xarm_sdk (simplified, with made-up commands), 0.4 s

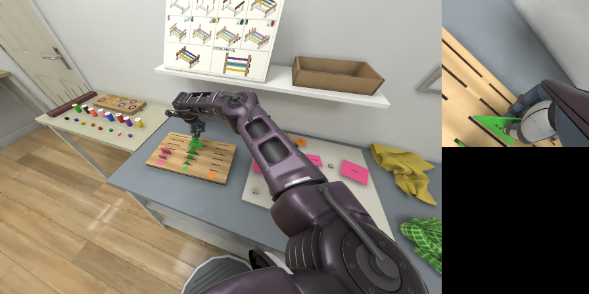R 629 -174 79, -30 17 -94, 65 -68 -33, 0, tips 13 32 105, 20 44 105, 5 45 105, -8 35 51, -18 34 46. Base. Head -28 47. Camera 122 -39 560, 60 -32 -73, -47 -88 0
arm.set_servo_cartesian([629.4, -173.5, 78.8, -160.8, 5.4, 45.6])
arm.set_gripper_position(0)
arm.move_thumb(13.0, 32.4, 104.7)
arm.move_index(20.2, 44.3, 105.0)
arm.move_middle(5.4, 45.1, 104.5)
arm.move_ring(-8.3, 34.8, 50.6)
arm.move_little(-18.2, 34.1, 45.8)
base.move(0.0, 0.0, 0.0)
head.move(-28.0, 46.9)

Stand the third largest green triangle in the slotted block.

arm.set_servo_cartesian([626.8, -171.3, 73.2, -159.9, 5.5, 45.6])
arm.move_thumb(13.6, 37.7, 102.5)
arm.move_index(19.3, 41.4, 104.2)
arm.move_middle(4.8, 42.3, 103.2)
arm.move_ring(-8.3, 34.8, 50.7)
arm.move_little(-18.0, 34.1, 45.8)
head.move(-28.1, 46.9)
